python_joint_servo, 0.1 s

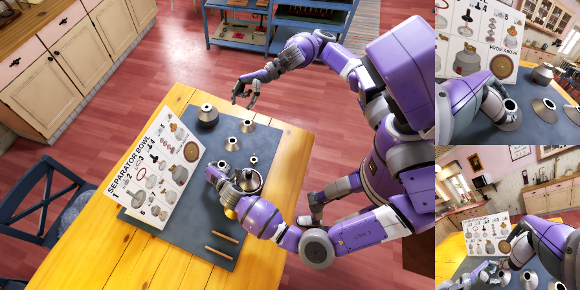R joints 84 74 -44 131 61 -64 107, 493 -194 1227, 39 68 -62, 87 -50 0, 26, tips 15 18 124, 15 75 126, 7 44 74, -10 40 66. L joints 78 19 -65 67 93 -39 21, 585 -90 974, -27 -72 -64, -94 35 0, 21, tips 15 -21 124, 15 -69 125, 6 -44 70, -10 -40 62. Torso joints 483. Base. Camera 536 397 1874, 6 -55 -84, -100 2 -8
right.servo_j([1.475, 1.296, -0.763, 2.290, 1.073, -1.113, 1.860])
right.gripper.move(0.026)
right.move_thumb(0.015, 0.018, 0.124)
right.move_index(0.015, 0.075, 0.126)
right.move_middle(0.007, 0.044, 0.074)
right.move_ring(-0.010, 0.040, 0.066)
left.servo_j([1.355, 0.323, -1.127, 1.161, 1.615, -0.677, 0.366])
left.gripper.move(0.021)
left.move_thumb(0.015, -0.021, 0.124)
left.move_index(0.015, -0.069, 0.125)
left.move_middle(0.006, -0.044, 0.070)
left.move_ring(-0.010, -0.040, 0.062)
torso.move(0.483)
base.move(0.000, 0.000, 0.000)

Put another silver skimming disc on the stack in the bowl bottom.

right.servo_j([1.475, 1.296, -0.763, 2.291, 1.073, -1.114, 1.861])
right.move_ring(-0.010, 0.040, 0.065)
left.servo_j([1.371, 0.373, -1.133, 1.252, 1.584, -0.687, 0.449])
left.gripper.move(0.006)
left.move_thumb(0.016, -0.028, 0.123)
left.move_index(0.015, -0.063, 0.124)
left.move_middle(0.006, -0.044, 0.067)
left.move_ring(-0.010, -0.040, 0.059)
